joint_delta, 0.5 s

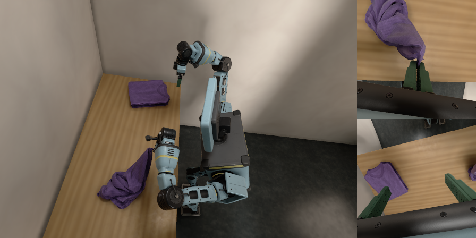R joints 25 140 31 89 144 -111 24, 349 -357 561, 0 0 -100, 0 100 0, 110. L joints 136 22 -85 109 98 -93 77, 443 35 331, 25 -4 -97, -18 -98 0, 5. Torso joints 422. Base. Camera 465 612 1436, -11 -60 -80, -99 -2 16

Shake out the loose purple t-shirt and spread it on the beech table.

L500501500501499501499495 B500500500
